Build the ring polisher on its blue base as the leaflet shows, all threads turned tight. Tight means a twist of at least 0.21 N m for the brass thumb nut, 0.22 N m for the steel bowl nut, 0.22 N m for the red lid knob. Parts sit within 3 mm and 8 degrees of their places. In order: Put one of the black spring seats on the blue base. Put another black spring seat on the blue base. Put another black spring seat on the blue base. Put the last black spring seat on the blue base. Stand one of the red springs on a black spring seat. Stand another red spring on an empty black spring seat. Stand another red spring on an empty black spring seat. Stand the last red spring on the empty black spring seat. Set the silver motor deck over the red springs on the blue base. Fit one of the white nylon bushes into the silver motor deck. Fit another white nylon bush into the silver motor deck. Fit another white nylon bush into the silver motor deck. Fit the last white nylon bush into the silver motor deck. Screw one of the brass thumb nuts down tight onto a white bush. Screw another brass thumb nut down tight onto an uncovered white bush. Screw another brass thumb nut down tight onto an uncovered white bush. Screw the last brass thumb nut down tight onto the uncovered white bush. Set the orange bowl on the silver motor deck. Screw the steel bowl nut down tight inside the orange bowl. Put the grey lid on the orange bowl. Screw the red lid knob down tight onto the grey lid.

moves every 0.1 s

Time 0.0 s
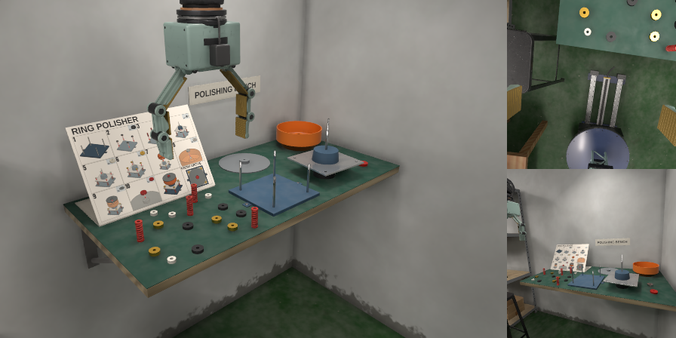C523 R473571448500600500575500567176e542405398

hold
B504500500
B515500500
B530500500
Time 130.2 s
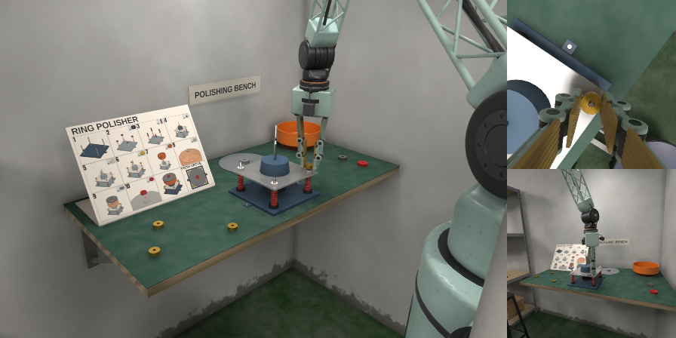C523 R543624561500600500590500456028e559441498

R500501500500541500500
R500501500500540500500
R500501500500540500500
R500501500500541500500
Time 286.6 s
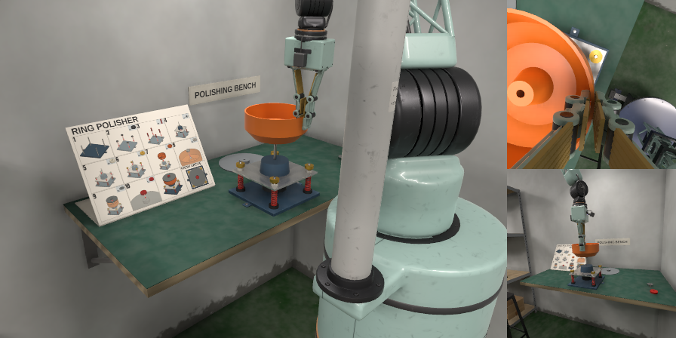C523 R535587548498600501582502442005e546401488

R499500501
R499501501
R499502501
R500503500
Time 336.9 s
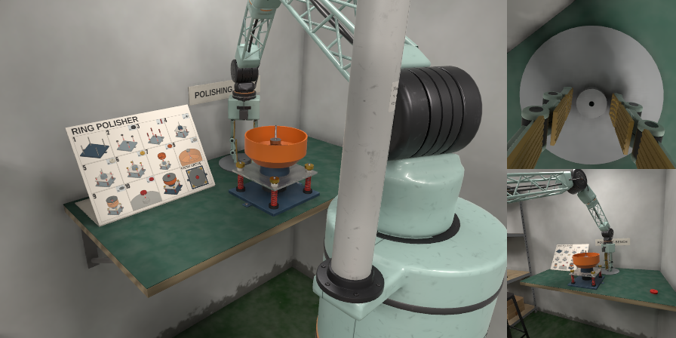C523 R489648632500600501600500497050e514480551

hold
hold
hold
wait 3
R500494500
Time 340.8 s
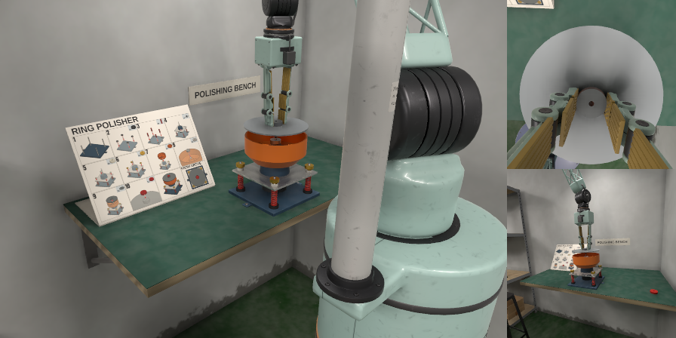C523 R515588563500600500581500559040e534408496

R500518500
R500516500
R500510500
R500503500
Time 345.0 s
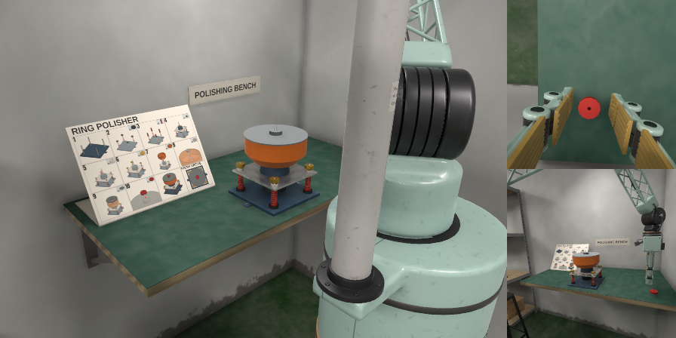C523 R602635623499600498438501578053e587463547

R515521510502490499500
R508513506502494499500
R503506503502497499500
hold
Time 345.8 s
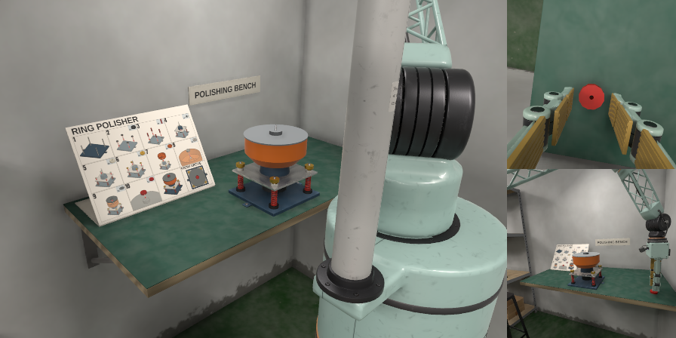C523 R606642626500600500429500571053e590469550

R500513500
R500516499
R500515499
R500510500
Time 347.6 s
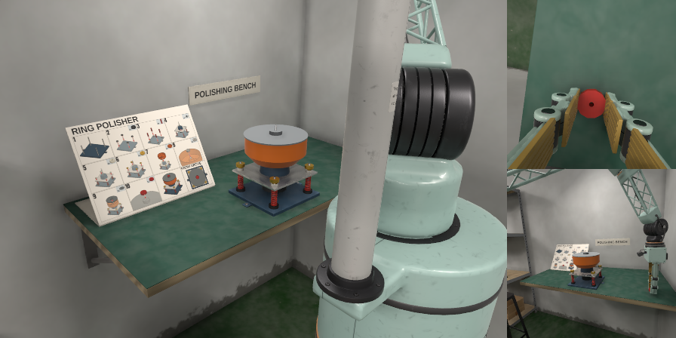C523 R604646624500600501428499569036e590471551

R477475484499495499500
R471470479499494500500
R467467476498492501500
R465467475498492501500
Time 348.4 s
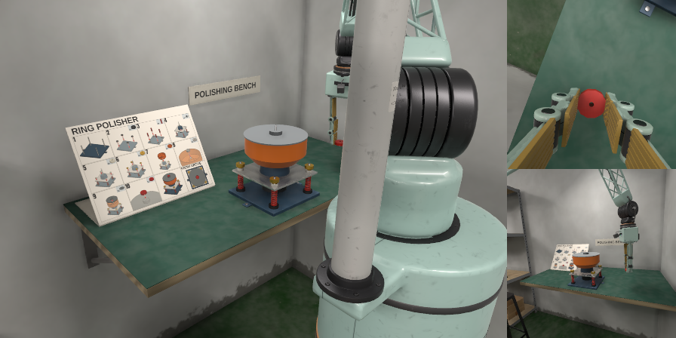C523 R575619604501600502414500551036e570440534

R463469474498492501500
R464469474498492501500
R463470474498492501500
R463471474498492501500
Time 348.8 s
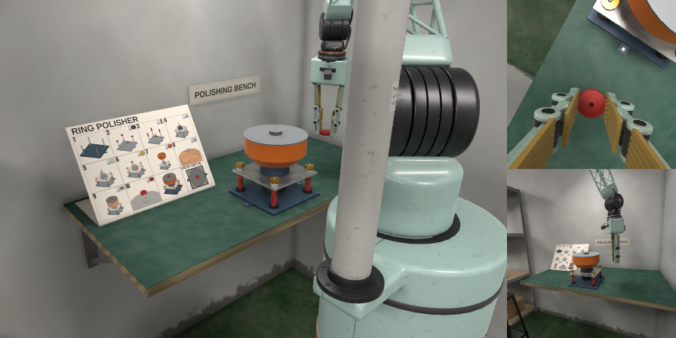C523 R559605593501600503409500541036e560427523

R462471474497493500500
R462472474497493501500
R461474473498492501500
R461475472498492501500
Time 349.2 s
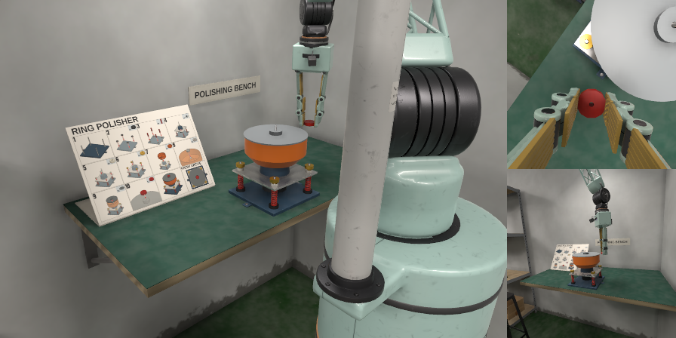C523 R542593581501600502405500530036e550416510

R460476472498492501500
R459479472498492501500
R458483472498492501500
R461490473498493501500
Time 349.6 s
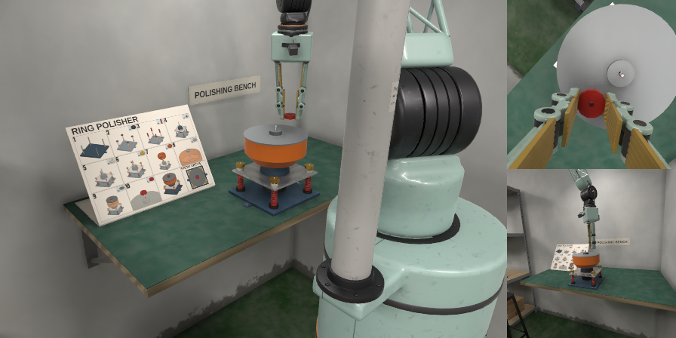C523 R524585569502600502402501518036e540408498

R466496476498494502500
R476501483498496502500
R485503490499497502500
R493503496
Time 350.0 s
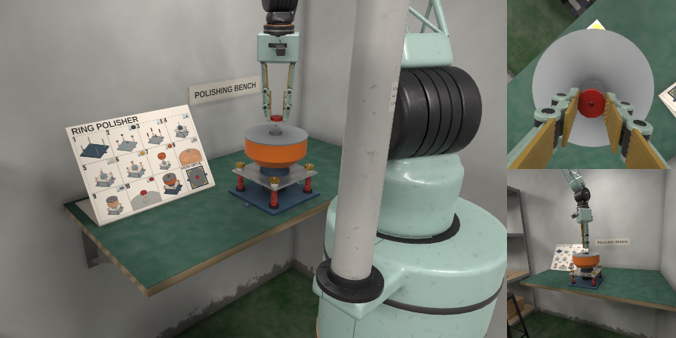C523 R515585562500600501401500512036e535406493

R498501499499500501500
hold
hold
R500504500
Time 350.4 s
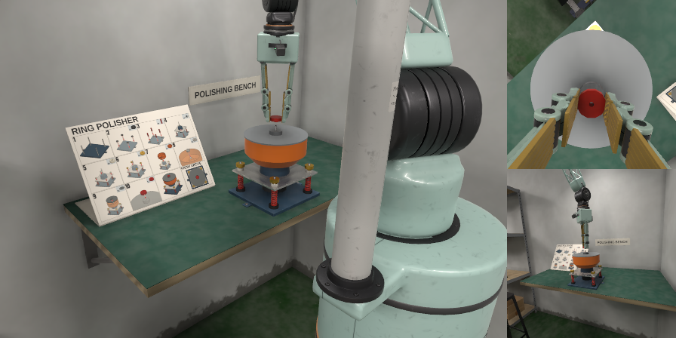C523 R515585562500600500401500512036e535406494

R500507500
R500509500
R500507500
R500507500
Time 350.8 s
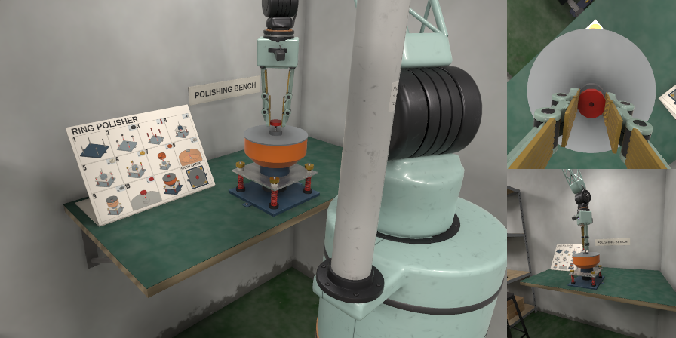C523 R515589562500600500401500512036e534408496

R500508500
R500508500
R500506500500501500504
R500502500500508500500
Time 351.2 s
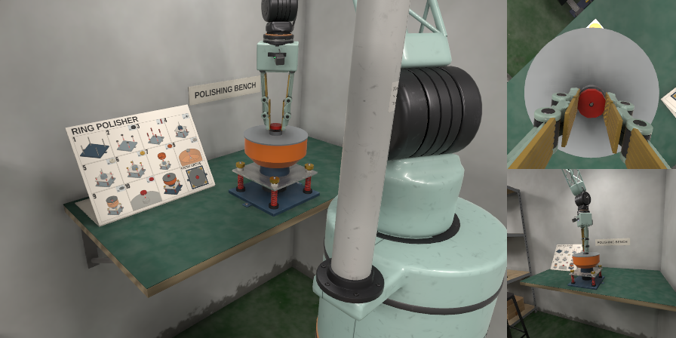C523 R515591562500600500401500515036e533409498

R500501500500516500500
R500502500500527500500
R500501500501535500500
R500501500500539500500
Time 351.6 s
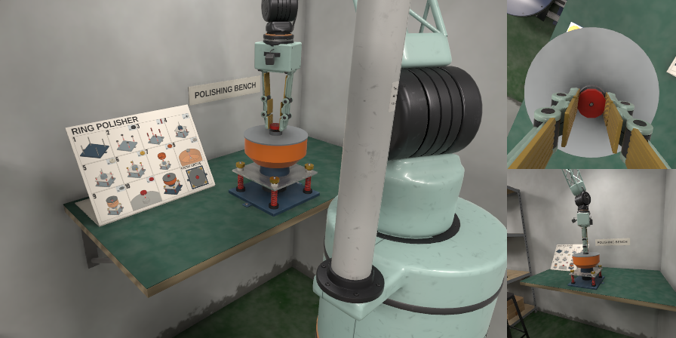C523 R515591562500600500417500555036e533409498

R500502500500540500500
R500502500500541500500
R500502500500541500500
R500502500500540500500
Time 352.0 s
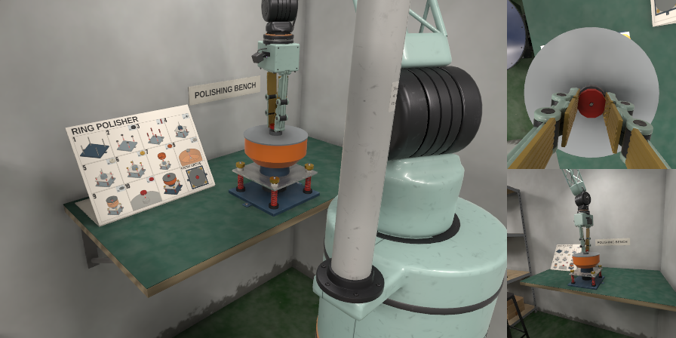C523 R515591562500600500465500594036e533409498

R500502500500540500500
R500502500500540500500
R500501500500541500500
R500501500500541500500
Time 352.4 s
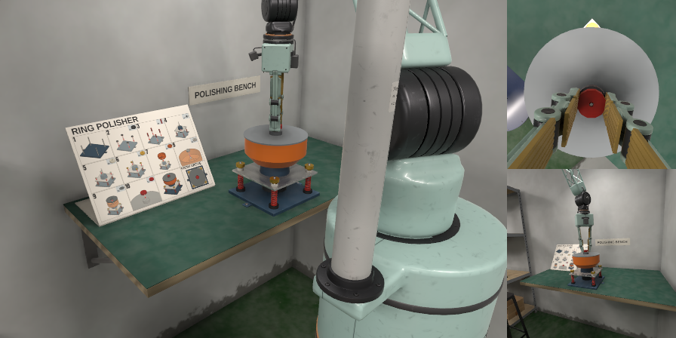C523 R515591562500600500526500597036e533409498

R500502500500541500500
R500502500500541500500
R500502500500540500500
R500502500500540500500
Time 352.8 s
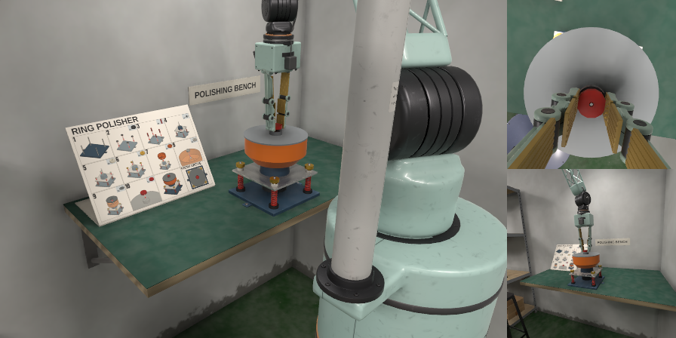C523 R515592562500600500578500563036e533409498

R500502500500541500500
R500502500500541500500
R500501500500540500500
R500501500500540500500
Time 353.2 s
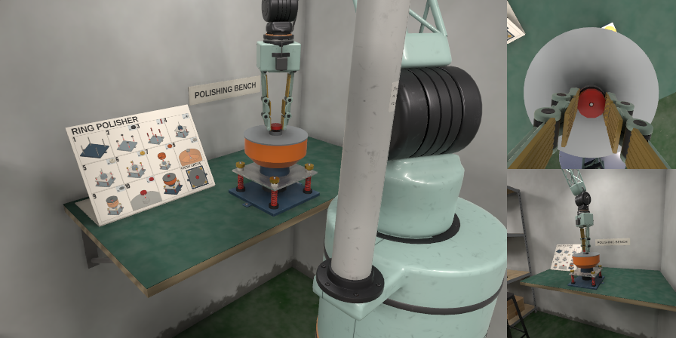C523 R515592562500600500600500506036e533409498

R500502500500540500500
R500502499500540500500
R500501500500541500500
R500501500500541500500
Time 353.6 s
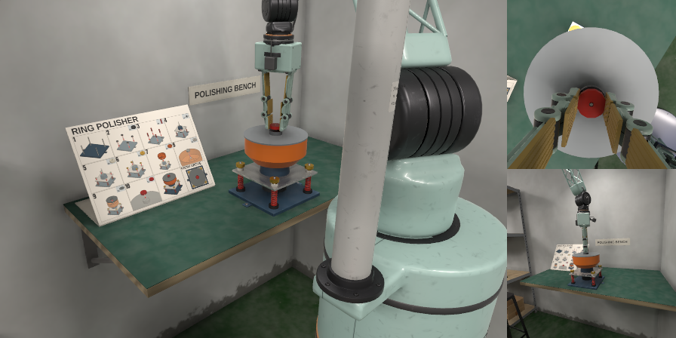C523 R515592562500600500584500446036e533409498

R499501500500540500500
R499501500500540500500
R499501500500540500500
R499502500500540500500
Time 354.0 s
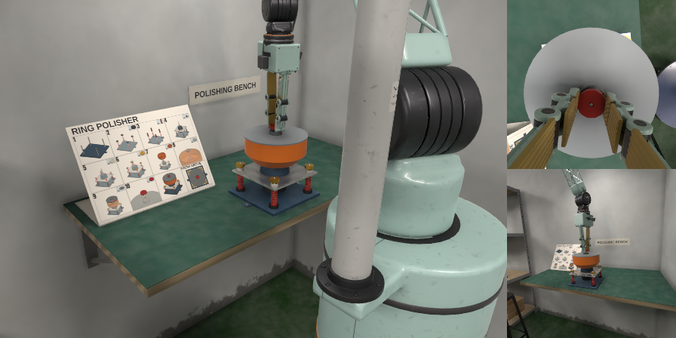C523 R515592562500600500537500407036e533409498

R499502500500540500500
R499502500500540500500
R499501500500541500500
R499501500500541500500
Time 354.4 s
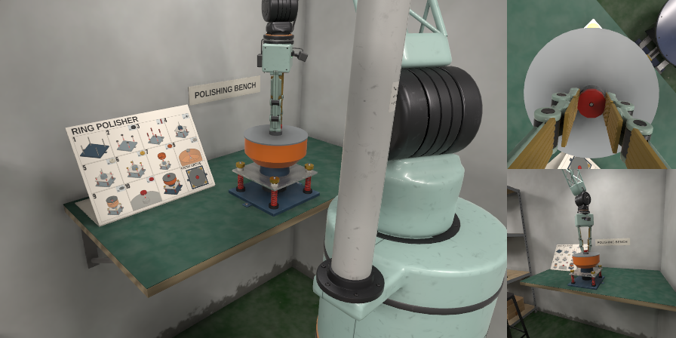C523 R515592562500600500476500403036e533409498

R499501500500540500500
R499501500500539500500
R499502500500537500513
R499501500500532500500
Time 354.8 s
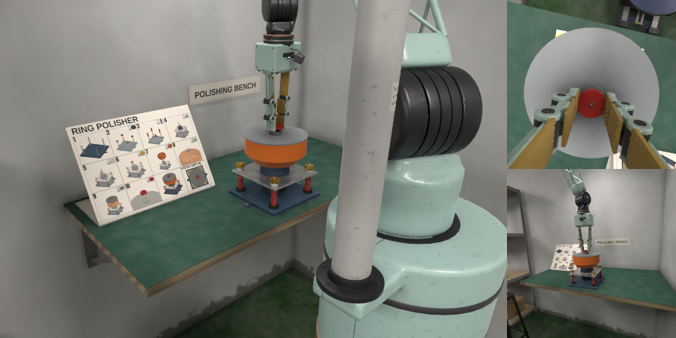C523 R515592562500600500426500432036e533409499

R499501500500523500500
R500500500500505500500
R500498501500487500500
R500498501500473500500
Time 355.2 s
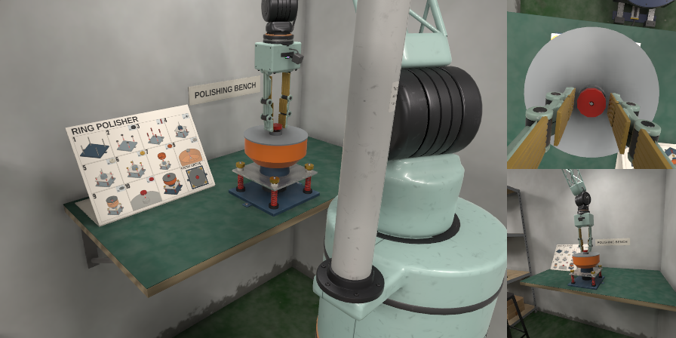C523 R515591563500600500427500432049e533409498

R500500500500464500500
R500500500500460500500
R500500500500460500500
R500500500500460500500
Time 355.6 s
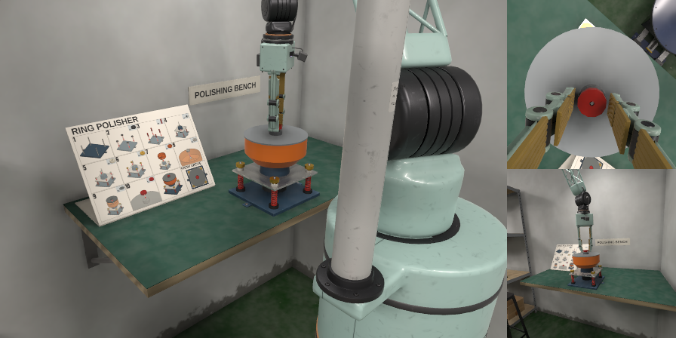C523 R515591563500600500479500402049e533409498

R500500500500461500500
R500500500500461500500
R500500500500460500500
R500500500500460500500
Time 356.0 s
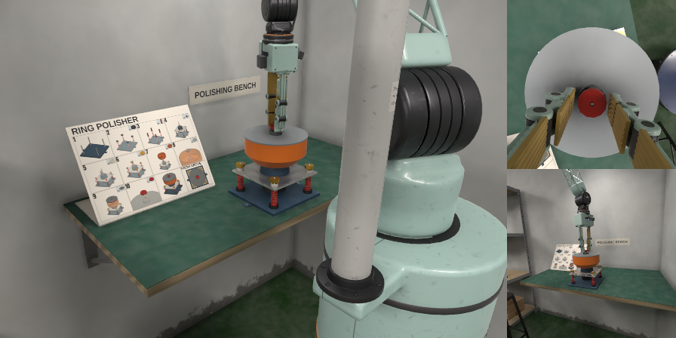C523 R515591563500600500539500408049e533409498

R500500500500461500500
R500500500500461500500
R500500500499460500500
R500500500499461500500
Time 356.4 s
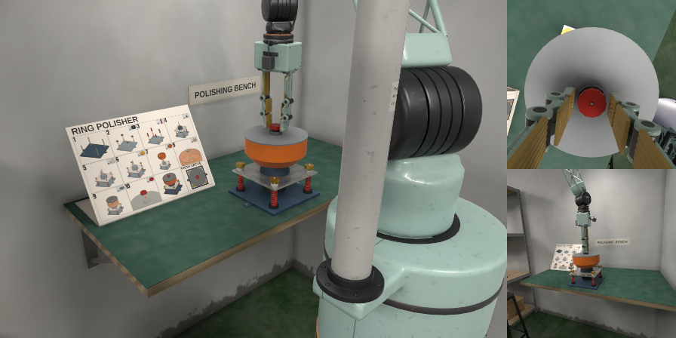C523 R515591563500600500585500447049e533409498

R500500500500461500500
R500500500500460500500
R500500500500460500500
R500501500500461500500
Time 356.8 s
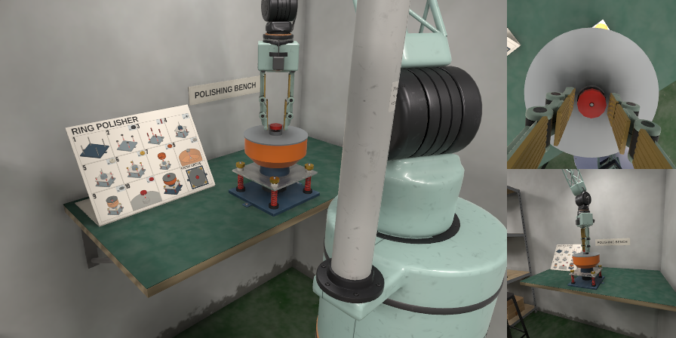C523 R515591563500600500600500506049e533409499

R500500499500461500500
R500500500500461500500
R500500500500461500500
R500500500500460500500
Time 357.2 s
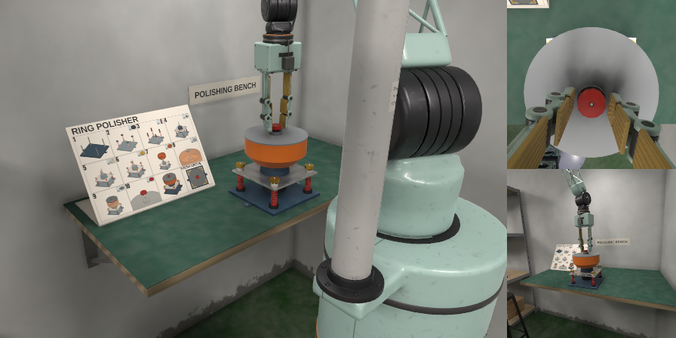C523 R515591562500600500579500562049e533409499

R500500500500460500500
R500500500500461500500
R500500500500461500500
R500500500500461500500
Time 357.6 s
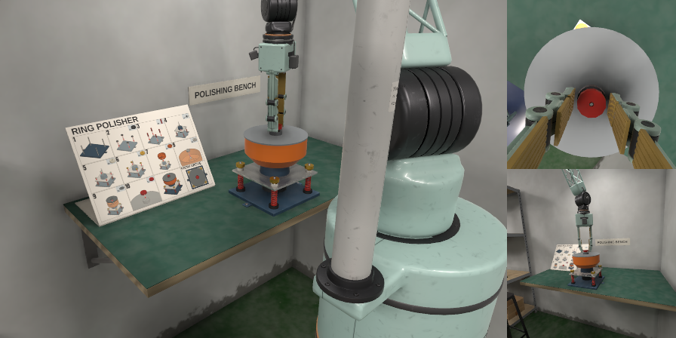C523 R515591562500600500529500596049e533409498

R500500500500460500500
R500500500500460500500
R500500500500461500500
R500500500500461500500
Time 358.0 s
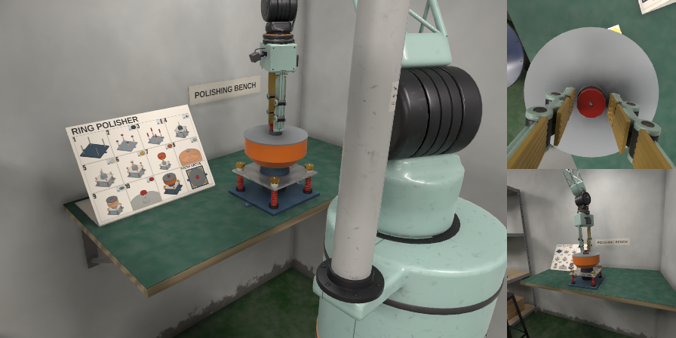C523 R515591562500600500469500595049e533409498

R500500500500460500500
R500500500500461500500
R500500500500466500500
R500500500500474500500
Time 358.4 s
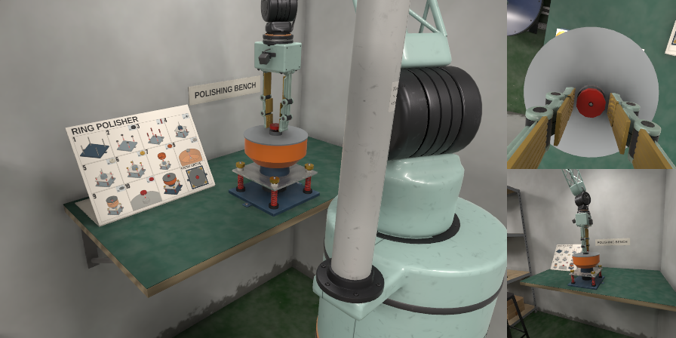C523 R515591562500600500424500565049e533409498

R500500500500485500500
hold
hold
R500500500500500500481
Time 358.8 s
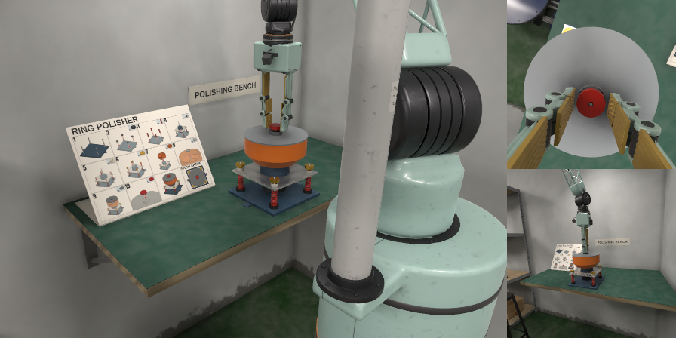C523 R515591562500600500418500558049e533409498

hold
hold
hold
hold
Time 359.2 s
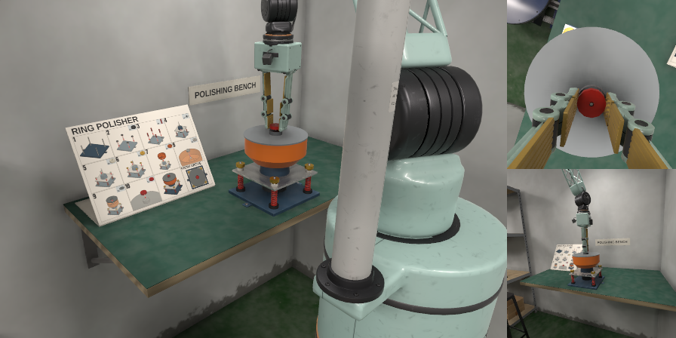C523 R515592562500600500418500558038e533409498

hold
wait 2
R500500500500508500500
R500500500500518500500
R500500500500528500500
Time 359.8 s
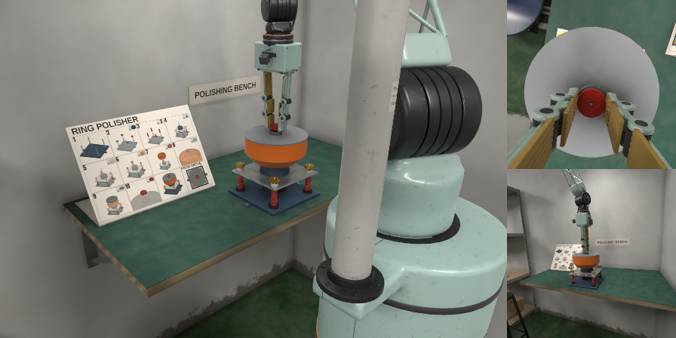C523 R515592562500600500430500572038e533409498

R500500500500536500500
R500500500500539500500
R500500500500539500500
R500500500500539500500
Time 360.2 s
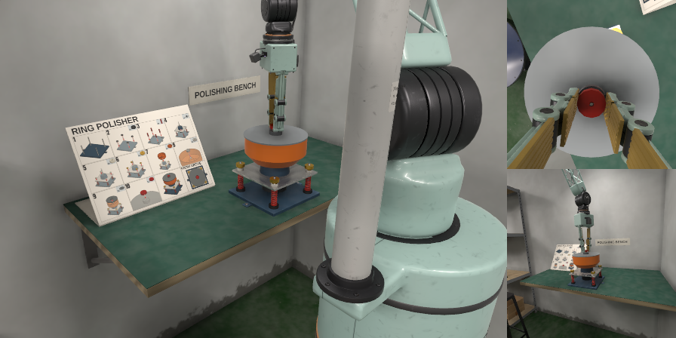C523 R515592562500600500483500598038e533409498

R500500500500540500500
R500500500500540500500
R500500500500540500500
R500500500500539500500
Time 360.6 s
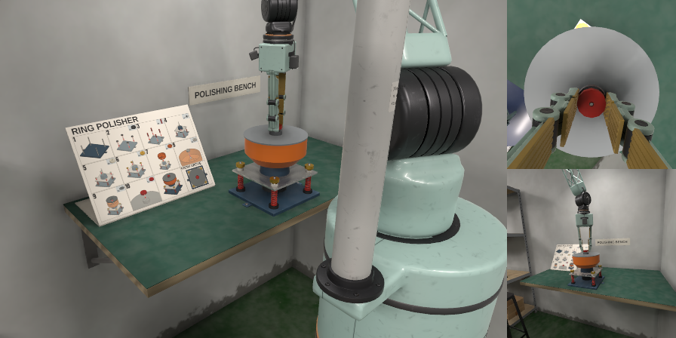C523 R515592562500600500543500590038e533409499

R500500500500539500500
R500500500500540500500
R500500500500540500500
R500500500500540500500
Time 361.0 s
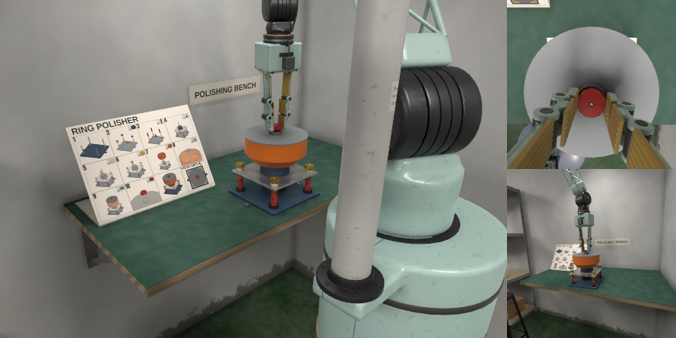C523 R515592562500600499587500549038e533410499

R500500500500539500500
R500500500500540500500
R500500500500539500500
R500500500500539500500
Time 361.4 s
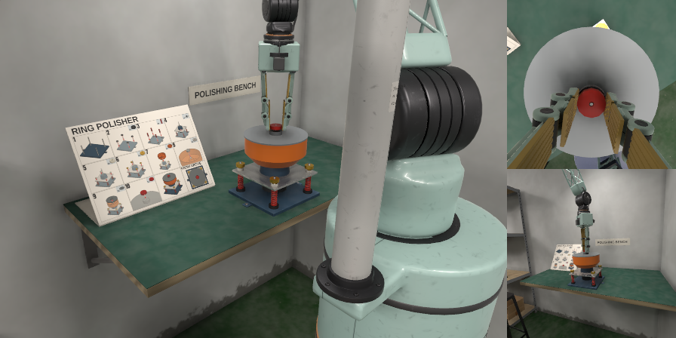C523 R515592562500600500600500491038e533409499

R500500500500540500500
R500500500500540500500
R500500500500539500500
R500500500500539500500
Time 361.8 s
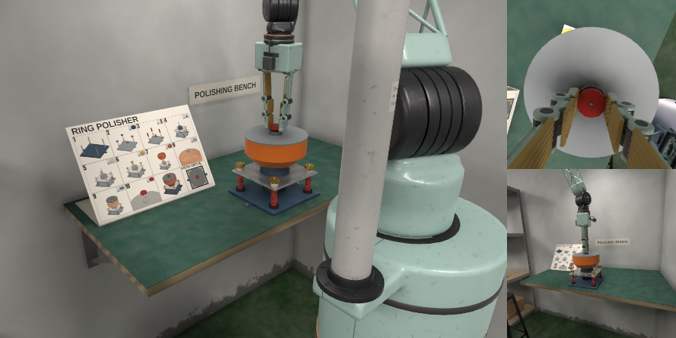C523 R515592562499600500576500435038e534409499

R500500500500540500500
R500500500500540500500
R500500500500539500500
R500500500500539500500
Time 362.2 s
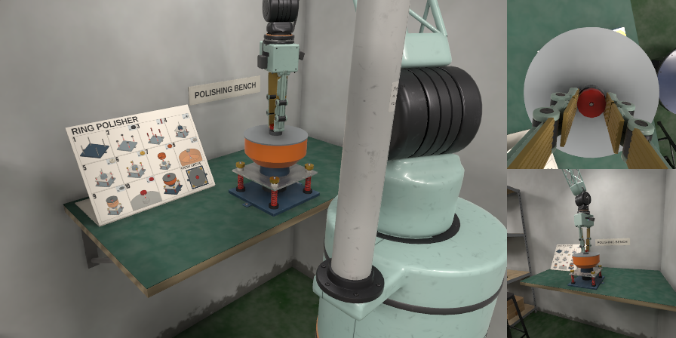C523 R515592562499600500525500403038e534409498

R500500500500540500500
R500500500500540500500
R500500500500539500500
R500500500500539500500
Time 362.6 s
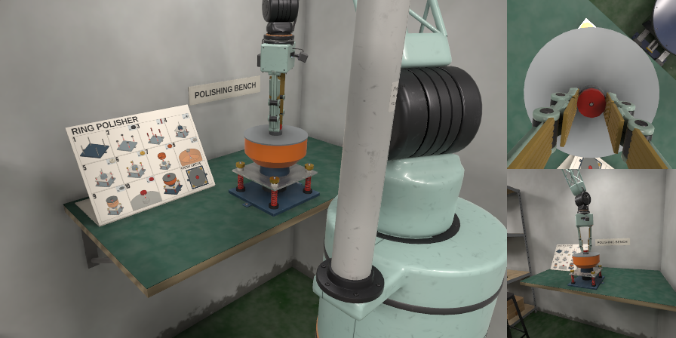C523 R515592562500600500465500406038e533409498

R500500500500540500500
R500500500500539500511
R500500500500534500500
R500500500500525500500
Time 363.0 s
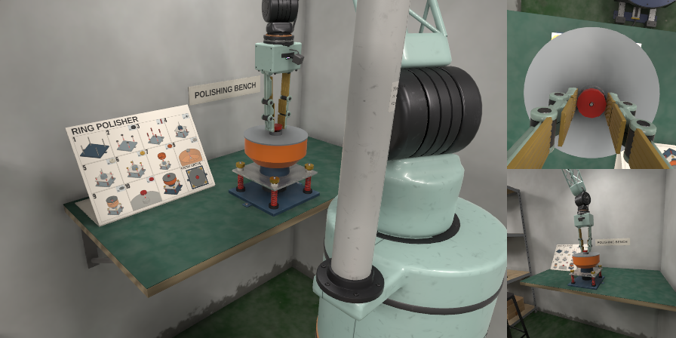C523 R515592562500600500421500438048e533409498

R500499500500509500500
R500499500500491500500
R500500500500475500500
R500500500500465500500
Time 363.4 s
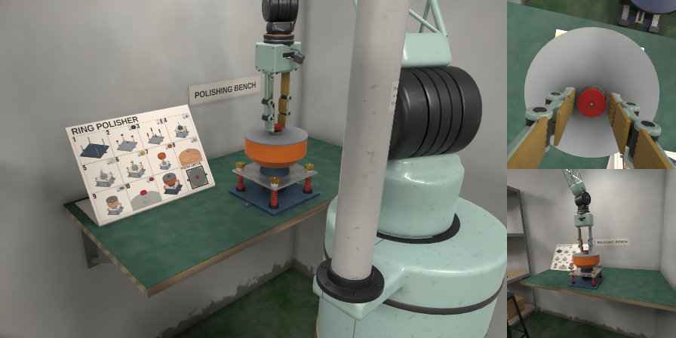C523 R515592562500600500435500424049e533409498

R500500500500461500500
R500500500500460500500
R500500500500460500500
R500500500500460500500
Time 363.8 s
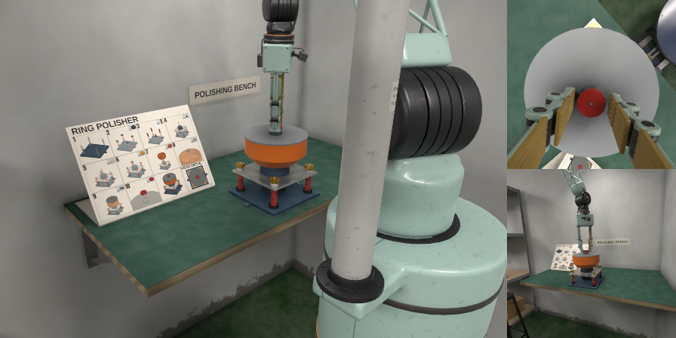C523 R515592562500600500491500400049e533409498

R500500500500461500500
R500500500500461500500
R500500500500460500500
R500500500500460500500
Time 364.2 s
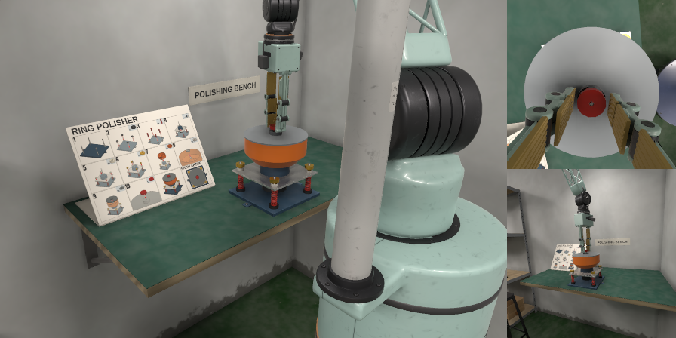C523 R515592562499600500550500413049e534409498

R500500500500461500500
R500500500500461499500
R500500500500460499500
R500500500500460500500
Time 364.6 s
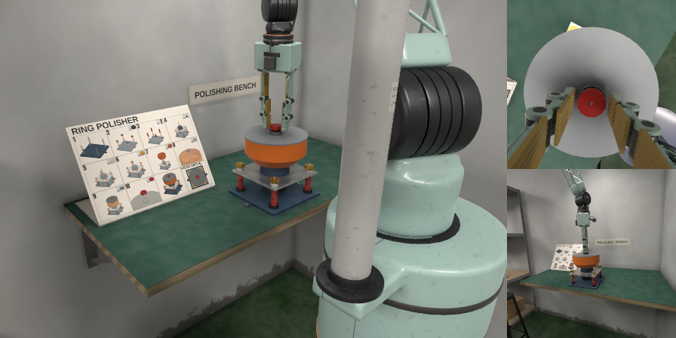C523 R515592562500600500591500458049e533409498

R500500500500461500500
R500500500500461500500
R499500500500460500500
R500500500500461500500
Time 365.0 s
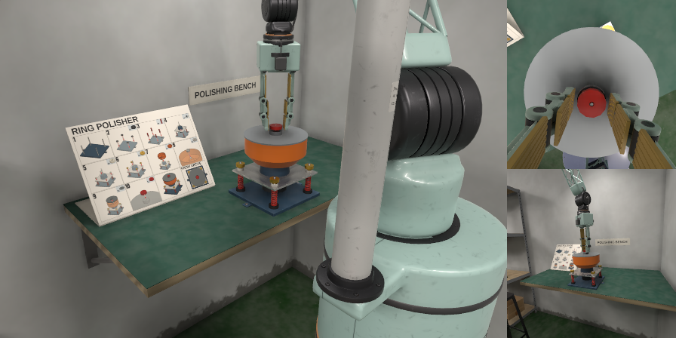C523 R515591562500600500598500518049e533409498

R500500500500461500500
R500500500500461500500
R500500500500460500500
R500500500500460500500
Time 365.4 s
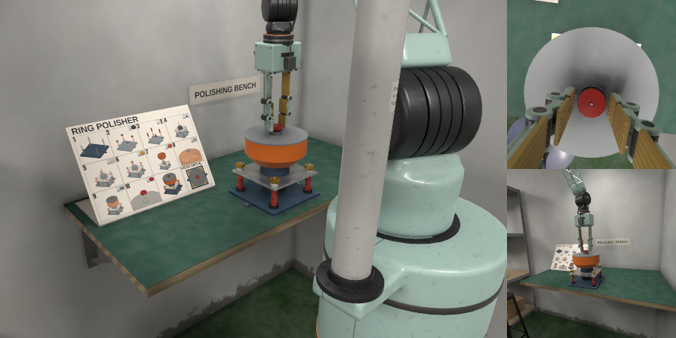C523 R515591562500600500571500571049e533409498

R500500500500460500500
R500500500500461500500
R500500500500461500500
R500500500500460500500
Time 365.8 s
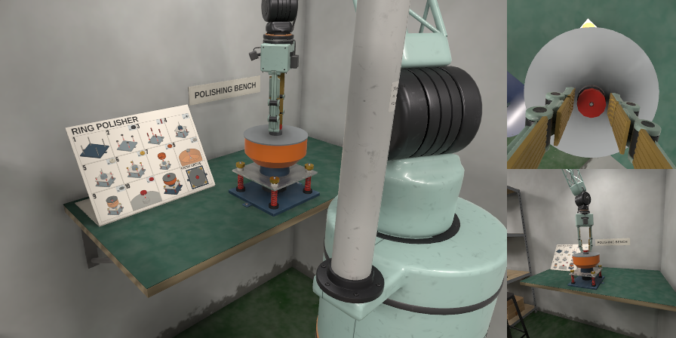C523 R515591562500600500517500599049e533409498

R500500500500460500500
R500500500500461500500
R500500500500461500500
R500500500500460500500
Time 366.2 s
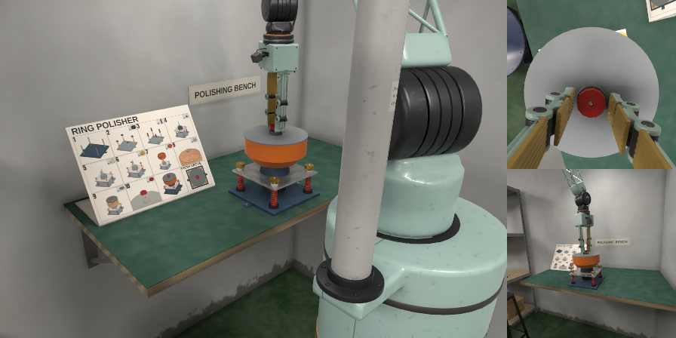C523 R515591562500600500457500590049e533409498

R500500500500461500500
R500500500500465500500
R500500500500472500500
R500500500500483500500
